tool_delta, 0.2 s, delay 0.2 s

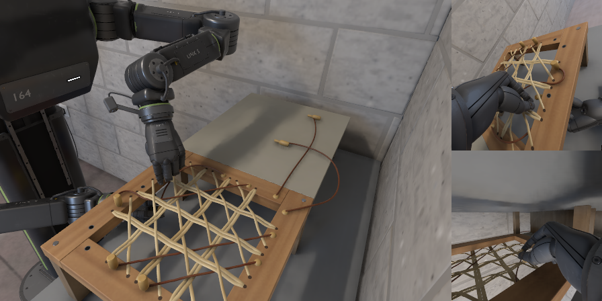R -128 430 393, 65 -56 -52, 76 46 45, 0, tips 13 33 105, 14 47 105, 6 38 52, -8 35 47, -19 35 43. L -117 357 417, -3 100 6, -40 -6 92, 0, tips 12 -33 105, 14 -42 105, 5 -36 61, -8 -34 54, -18 -34 48. Base. Camera 1261, 2 56 83, 100 -3 0

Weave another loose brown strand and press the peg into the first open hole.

R500500500t502511497i501491497m500500500r500500500l500500500 L500486518510501500500t500500499i499496501m500500501r500500502l500501501 B500500500
